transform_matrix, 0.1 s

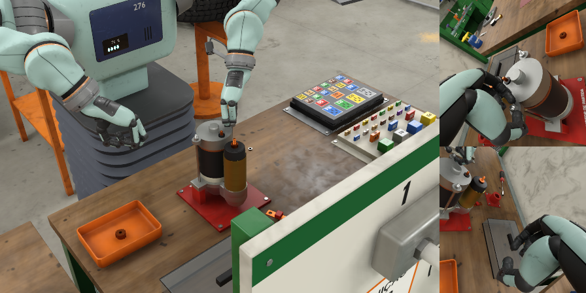R 446 -221 251, 1 0 -100, 76 65 1, 6, tips 14 26 91, 15 53 92, 5 36 62. L 418 45 179, -1 1 -100, -65 76 2, 6, tips 14 -26 91, 15 -53 92, 6 -37 62. Base. Camera 1133 -520 795, -64 48 -60, 62 79 -3
right matrix: -0.648 0.762 0.006 0.446 0.762 0.648 0.003 -0.221 -0.001 0.007 -1.000 0.251; gripper: 0.006; thumb: 0.014 0.026 0.091; index: 0.015 0.053 0.092; middle: 0.005 0.036 0.062
left matrix: -0.763 -0.646 -0.012 0.418 -0.646 0.763 0.013 0.045 0.001 0.018 -1.000 0.179; gripper: 0.006; thumb: 0.014 -0.026 0.091; index: 0.015 -0.053 0.092; middle: 0.006 -0.037 0.062
base: 0.000 0.000 0.000

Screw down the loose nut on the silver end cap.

right matrix: -0.648 0.761 0.006 0.447 0.761 0.648 0.002 -0.219 -0.003 0.006 -1.000 0.252; index: 0.015 0.052 0.092; middle: 0.005 0.037 0.062
left matrix: -0.447 -0.895 -0.007 0.420 -0.895 0.447 0.005 0.046 -0.001 0.008 -1.000 0.180; middle: 0.006 -0.037 0.061
